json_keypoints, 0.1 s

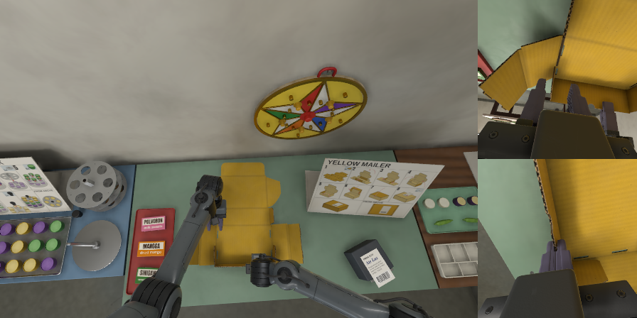R 154 -70 66, 1 0 -100, 100 1 1, 3. L 297 93 106, -55 -1 -83, 1 -100 0, 34. Base. Head 0 69. Camera 216 0 1032, 36 0 -93, 0 -100 0
{"right": {"points": [152.6, -69.6, 185.5, 142.4, -69.7, 65.4, 165.4, -69.4, 65.6]}, "left": {"points": [363.9, 93.6, 206.0, 297.7, 65.7, 106.2, 297.1, 120.1, 106.2]}, "base": [0.0, 0.0, 0.000], "head": [0.001, 1.199]}

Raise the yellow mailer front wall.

{"right": {"points": [152.8, -69.4, 184.0, 142.8, -69.6, 64.0, 162.8, -69.3, 64.0]}, "left": {"points": [403.8, 94.8, 212.2, 343.3, 67.0, 108.8, 342.7, 121.4, 108.8]}, "base": [0.2, 0.0, 0.000], "head": [0.004, 1.198]}
